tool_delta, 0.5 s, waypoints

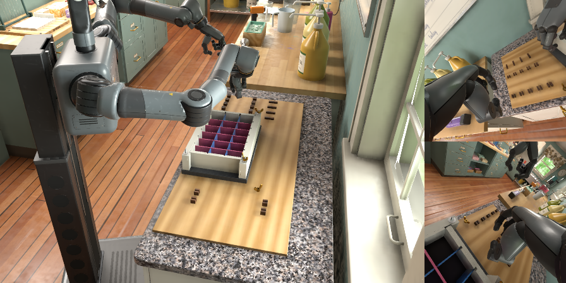R 99 731 1450, 0 100 0, -13 0 99, 12, tips 17 26 108, 26 66 109, 6 43 74, -13 40 66. L 14 657 1682, 0 100 0, -100 0 -4, 9, tips 17 -29 108, 25 -64 109, 6 -44 75, -13 -40 67. Base. Camera 874, 0 55 84, 100 0 0

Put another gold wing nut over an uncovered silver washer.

R574558525500500465499t500500500i500500500m500500500r500500500 L500500500500500500501t500500500i499500500m500500500r500500500 B500500500
